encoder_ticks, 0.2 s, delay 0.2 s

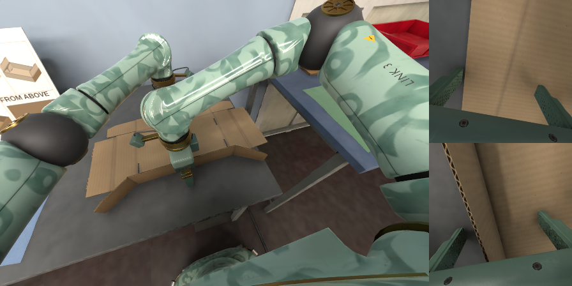R joints 121 11 -107 110 121 -85 28, 445 3 15, 0 1 -100, 100 4 0, 109. L joints 99 -4 -71 45 114 -123 0, 651 5 24, -6 0 -100, -100 -3 6, 110. Torso joints 140. Base. Head -17 54. Camera 233 -22 399, 56 -17 -81, -29 -96 0
3420,2176,830,3296,3420,1076,2370,109,3177,2005,1241,2565,3340,652,2053,110,140,0,0,2048,1853,2667

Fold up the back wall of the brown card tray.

3404,2177,829,3279,3431,1075,2347,110,3178,2000,1244,2549,3332,658,2039,110,139,0,0,2048,1854,2666
